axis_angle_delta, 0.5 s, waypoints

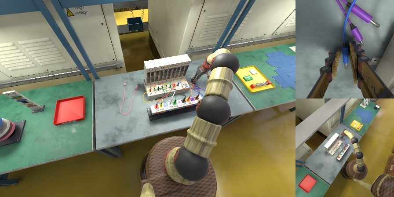R 661 -435 22, 12 10 -99, -25 97 6, 22. Base. Camera 44 170 924, 50 -12 -86, -23 -97 0

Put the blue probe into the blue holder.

position: 0.0 0.1 -0.3; rotation: 0.93 -0.09 0.37 0.2; gripper: 0.7
base: 0.0 0.0 0.0
